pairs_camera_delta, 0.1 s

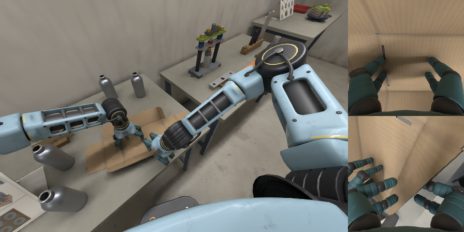R -82 153 561, -43 44 79, 70 71 -1, 28, tips 19 -22 109, 19 22 109, -19 23 109, -19 -23 109. L -206 117 616, 0 62 79, 91 -34 26, 88, tips 19 52 132, 19 -52 131, -19 -51 131, -19 51 131. Base. Camera 573, 0 -62 -79

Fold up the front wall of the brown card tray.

R: position x=+0 y=-18 z=+7 rotation rx=+0.0 ry=+7.8 rz=+3.4 grip=-15 thumb thumb_x=+0 thumb_y=+1 thumb_z=+0 index index_x=+0 index_y=-5 index_z=-3 middle middle_x=+0 middle_y=+1 middle_z=+1 ring ring_x=+0 ring_y=+0 ring_z=+0 | L: position x=-1 y=+11 z=+11 rotation rx=-0.8 ry=-0.5 rz=+0.9 grip=-1 thumb thumb_x=+0 thumb_y=-1 thumb_z=+0 index index_x=+0 index_y=+0 index_z=-1 middle middle_x=+0 middle_y=+6 middle_z=+1 ring ring_x=+0 ring_y=+1 ring_z=+1 | base forward=+0 left=+0 turn_left=+0.0
